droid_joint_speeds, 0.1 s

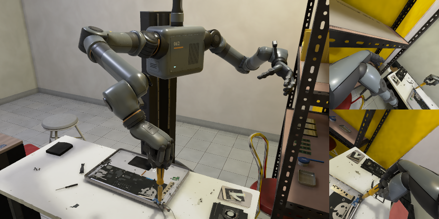R joints 57 95 -72 84 127 -39 -38, 591 -509 167, 6 3 -100, 90 42 6, 7, tips 16 29 123, 25 60 125, 6 45 63, -14 43 56. L joints 14 55 -11 128 76 -47 71, 547 104 295, -5 -92 -38, -99 0 12, 96, tips 17 13 122, 29 -106 124, 6 -107 125, -18 -107 121. Torso joints 607. Camera 1070 -866 582, -73 57 -38, 61 79 1

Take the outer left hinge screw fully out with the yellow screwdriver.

[-0.08, -0.16, 0.20, -0.36, 0.34, -0.39, -0.70, 1.00, 0.008, 0.010, -0.015, 0.000, 0.000, 0.000, 0.000, 0.000, 0.000, 0.000, 0.000, 0.000, 0.00, 0.00, -0.01, 0.00, -0.01, 0.00, 0.01, 0.00, 0.000, 0.000, 0.000, 0.000, 0.000, 0.000, 0.000, 0.000, 0.000, 0.000, 0.000, 0.000, 0.000]
